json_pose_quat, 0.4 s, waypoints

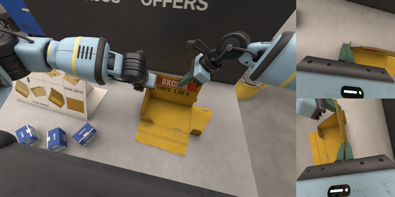R 562 -41 944, 5 51 -86, 100 -9 0, 2. L 568 108 896, 52 -4 -85, -9 -100 -1, 0. Base. Head 12 52. Camera 189 15 1297, 60 13 -79, 21 -98 0
{"right": {"position": [0.562, -0.041, 0.944], "rotation": [0.180, -0.712, -0.650, -0.198], "gripper": 0.002}, "left": {"position": [0.568, 0.108, 0.896], "rotation": [0.006, 0.961, -0.045, 0.273], "gripper": 0.000}, "base": [0.000, 0.000, 0.000], "head": [0.208, 0.909]}

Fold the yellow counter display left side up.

{"right": {"position": [0.562, -0.039, 0.941], "rotation": [0.178, -0.711, -0.650, -0.199], "gripper": 0.000}, "left": {"position": [0.567, 0.095, 0.895], "rotation": [0.007, 0.961, -0.046, 0.272], "gripper": 0.005}}
